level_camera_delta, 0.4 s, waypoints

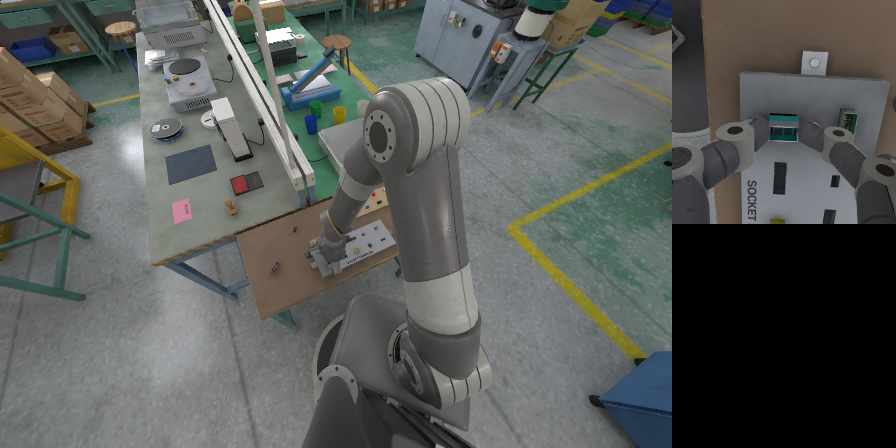R -27 834 313, -11 99 -6, -43 0 90, 20, tips 0 -23 175, 30 95 176, 0 20 178, -30 95 176. Base. Head 20 60. Camera 884, 0 87 50, 100 0 0

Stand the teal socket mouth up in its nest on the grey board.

R500506500503499495485t500508497i500500500m500489496r500500500 B500500501 E498500
